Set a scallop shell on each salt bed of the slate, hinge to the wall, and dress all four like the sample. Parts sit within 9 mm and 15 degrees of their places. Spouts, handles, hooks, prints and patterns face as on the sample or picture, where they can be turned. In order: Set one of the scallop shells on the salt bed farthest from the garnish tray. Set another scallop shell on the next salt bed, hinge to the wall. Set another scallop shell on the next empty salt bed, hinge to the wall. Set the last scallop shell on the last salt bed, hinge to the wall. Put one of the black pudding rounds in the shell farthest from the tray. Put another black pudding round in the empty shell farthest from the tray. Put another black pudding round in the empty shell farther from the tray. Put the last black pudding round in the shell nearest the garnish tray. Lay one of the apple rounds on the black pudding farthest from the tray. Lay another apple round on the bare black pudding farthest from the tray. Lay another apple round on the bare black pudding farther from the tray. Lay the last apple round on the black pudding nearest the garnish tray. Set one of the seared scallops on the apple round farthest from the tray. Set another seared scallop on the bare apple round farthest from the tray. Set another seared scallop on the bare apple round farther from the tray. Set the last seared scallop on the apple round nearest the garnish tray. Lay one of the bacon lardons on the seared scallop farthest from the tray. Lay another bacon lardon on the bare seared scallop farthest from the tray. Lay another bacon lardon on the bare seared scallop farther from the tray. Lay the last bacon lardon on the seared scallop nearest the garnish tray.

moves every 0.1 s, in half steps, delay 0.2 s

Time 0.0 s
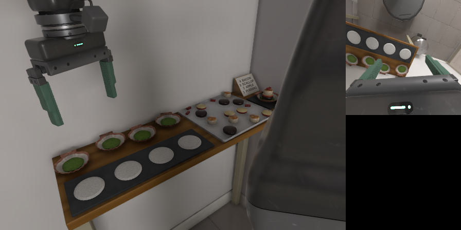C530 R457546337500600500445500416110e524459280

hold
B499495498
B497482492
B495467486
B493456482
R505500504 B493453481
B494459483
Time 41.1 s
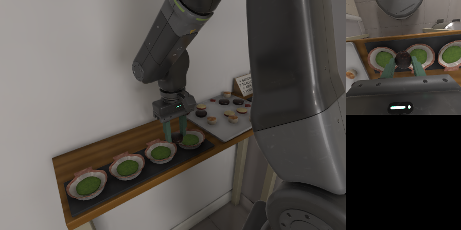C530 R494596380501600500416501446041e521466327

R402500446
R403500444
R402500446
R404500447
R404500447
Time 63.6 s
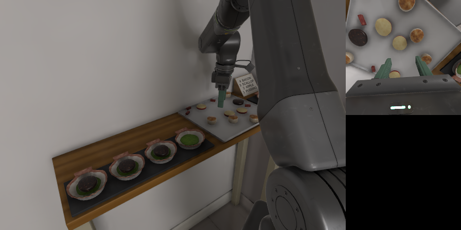C530 R545598441497600500469499405060e539485366

R567502565501474496500
R558506553501474496500
R544508540501476498500
R528510524501480498500
R515508511503486499500
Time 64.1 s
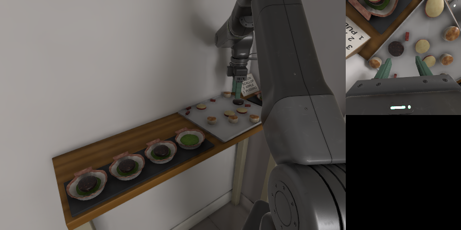C530 R564599459499600499494499400060e548497379

R504504501
hold
R499498497500500500500
hold
hold
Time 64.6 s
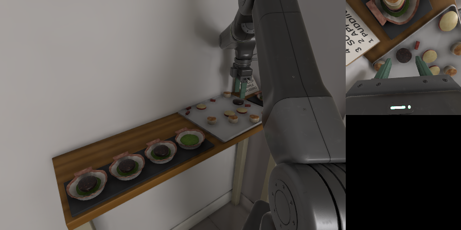C530 R568601463500600500505500400060e550501382

R499512497
R497528497
R497536497
R497532497
R499522497
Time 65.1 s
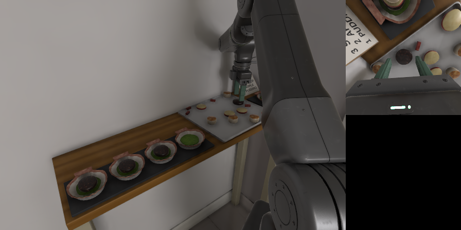C530 R568606463500600500505500400060e550502383

R501510496
R501504496
hold
hold
R501498498500500500480
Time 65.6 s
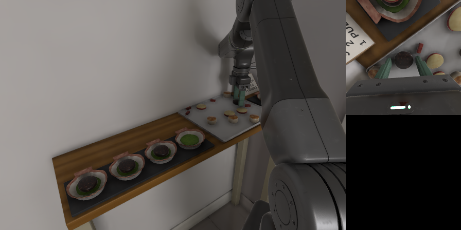C530 R567610463500600500505500400060e549505385

hold
hold
hold
hold
hold
R499494497
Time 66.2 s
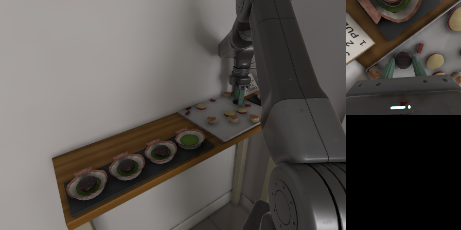C530 R568610463500600500505500400042e549505385

R499484497
R499472496
R494454487
R483442475
R461448453500508500500
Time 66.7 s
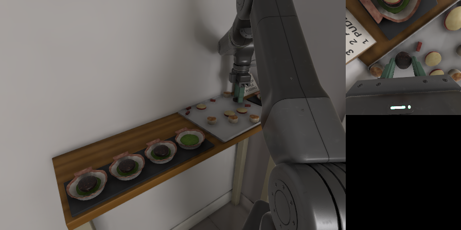C530 R567606463500600500505500400041e549503384

R445464433500516500500
R435478423500522500500
R434490421500526500500
R434496421500526500500
R434498421500528500500
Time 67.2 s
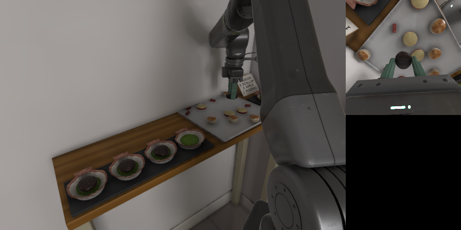C530 R554596448500600500492500400041e544489371

R434498421500528500500
R434498421499526502500
R434498421499526502500
R434498421498528499500
R433498418498528499500
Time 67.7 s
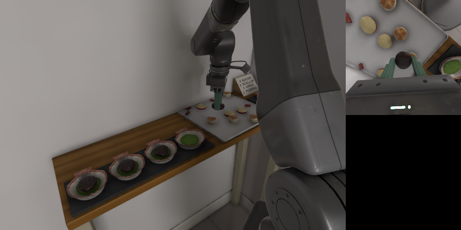C530 R538596429500600500469500405041e535478357

R432498420500528500500
R434500421499528502500
R435502423499526502500
R443504430500526500500
R454506442500526500500
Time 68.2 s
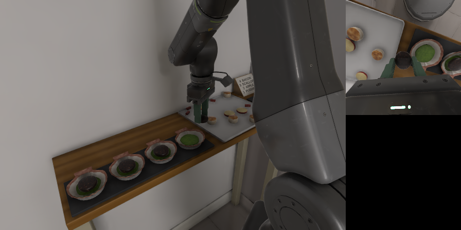C530 R517597405500600500443500418041e528471343

R470510463499524502500
R482512477499520502500
hold
hold
R501498498
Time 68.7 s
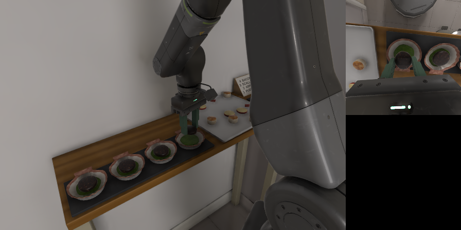C530 R508599394500600500427500432041e524469337

hold
R501502498
R501512498
R501524496
R501528498
R501524498
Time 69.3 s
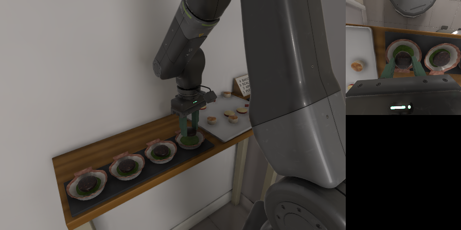C530 R508601394500600500427500432041e523470337

R501516498500502500500
R501510498500502500512
hold
hold
hold
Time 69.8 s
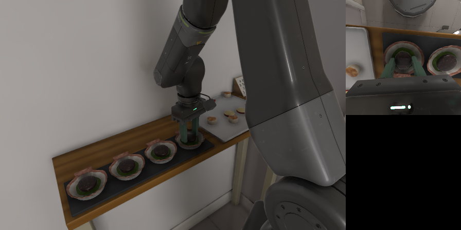C530 R508606394500600500426500432041e520472341

hold
hold
R501496498
R501486498
R502474501
R518468515
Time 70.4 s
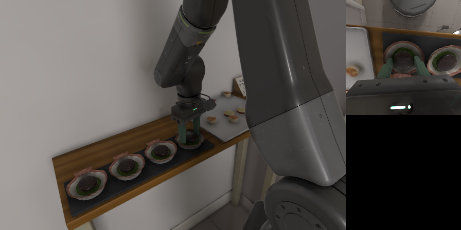C530 R508606394500600500426500433053e521472341

R535468533500498500503
R556476553
R569486565500496500500
R575494572500492500500
R574496574501492498500
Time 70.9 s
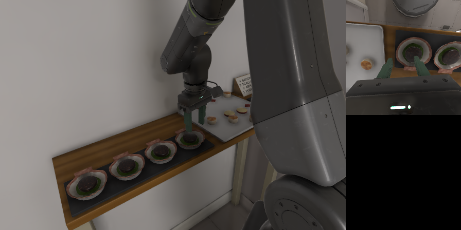C530 R515599401500600500427500432053e526471341

R573498573501492498500
R573500571501492498500
R573500571502492501500
R571502570502492501500
R564504562501490498500
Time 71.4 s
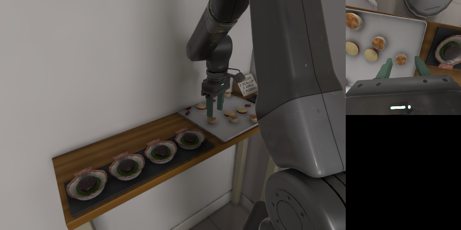C530 R535598421500600499432499427056e534476354

R551508549501490498500
R533510532
R520510517502496501500
R508506507
hold
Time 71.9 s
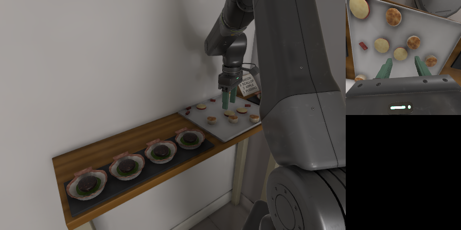C530 R551600437500600499438499422056e541484365

hold
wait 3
R499498496
hold
hold
hold
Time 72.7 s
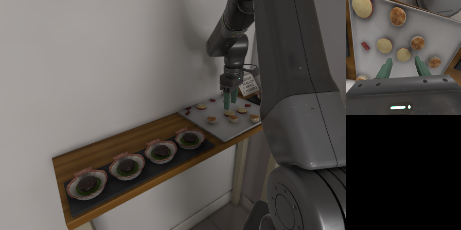C530 R552601438500600500439500421056e542485366

R499514497
R499530497
R499538497
R501532498
R501522498
R501514498
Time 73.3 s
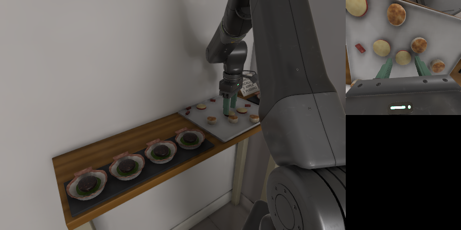C530 R552607438500600500439500421056e541487369

hold
hold
R499498497500498500484
hold
R501498498
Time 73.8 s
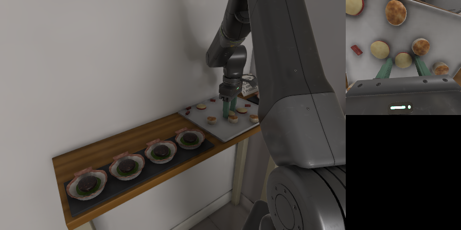C530 R552611438500600500439500421056e541489371

hold
R501496498
R501486498
R499470496
R494450492
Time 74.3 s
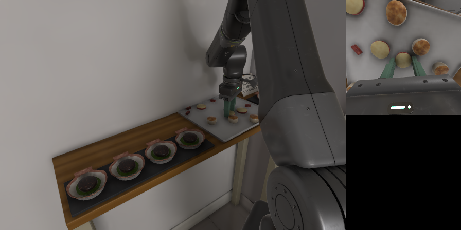C530 R552610438500600500440500420041e541489371

R484438484
R458440467
R434450446
R419468433
R414484431
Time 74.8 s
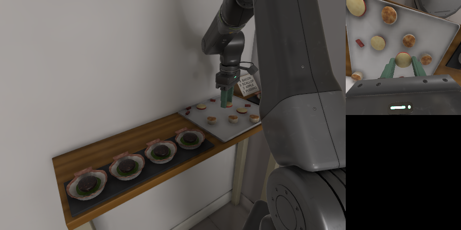C530 R545597433500600500440500420041e540481362

R414494431
R414498429
R414500429
R412498430
R412498430
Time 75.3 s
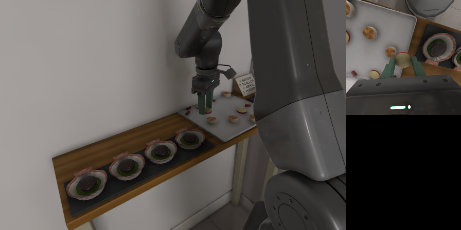C530 R522594414500600500440500420041e530473347

R412498428
R414498431
R414498431
R414500431
R414500429
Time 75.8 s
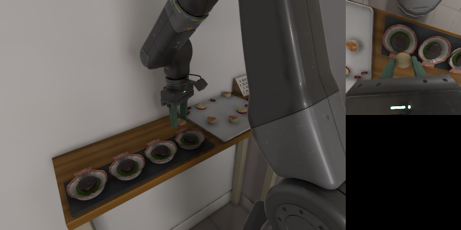C530 R497594396500600500440500420041e521470336

R414498431
R414498431
R414498431
R414500431
R414500431
